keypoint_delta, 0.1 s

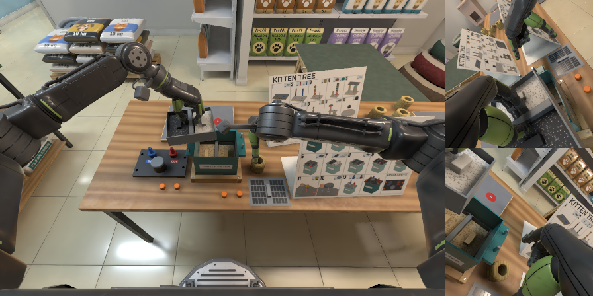R 98 459 370, 5 100 0, 1 0 100, 72, tips 15 -12 123, 15 106 124, 6 44 74, -10 41 66, -21 39 59. L -98 412 427, -1 100 -1, -99 -1 -17, 7, tips 16 -35 124, 24 -57 125, 7 -57 126, -10 -43 56, -22 -42 51. Base. Head 0 52. Camera 677, 0 79 61, 100 0 0

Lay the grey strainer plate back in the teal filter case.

R554515479496500495496500504t500500501i500501500m500500500r500500499l500500500 L545520503507501504494501497t502481493i498508497m499510496r500500500l500500500 B500500500
